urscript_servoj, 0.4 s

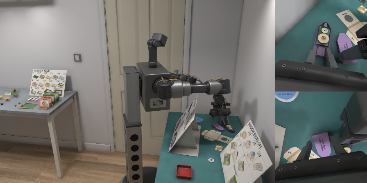R joints 91 7 -115 83 -66 4 64, 540 -80 34, 0 0 -100, 97 23 0, 58. L joints 70 -2 -82 35 -54 21 32, 628 -80 17, -3 -71 -70, -100 4 0, 27. Torso joints 732. Base. Camera -317 -1623 942, 14 93 -35, 99 -16 -3
servoj([1.5935, 0.1170, -2.0023, 1.4461, -1.1453, 0.0752, 1.1099]) # right
rq_move(120) # right
servoj([1.2133, -0.0300, -1.4363, 0.6186, -0.9436, 0.3653, 0.5559]) # left
rq_move(193) # left
set_torso([0.732])
set_base([0.000, 0.000, 0.0000])

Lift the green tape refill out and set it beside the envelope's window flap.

servoj([1.6389, 0.1539, -2.0112, 1.3290, -1.1644, 0.1663, 1.1221]) # right
rq_move(143) # right
servoj([1.2151, -0.0370, -1.4441, 0.6044, -0.9431, 0.3707, 0.5541]) # left
rq_move(255) # left
set_torso([0.733])
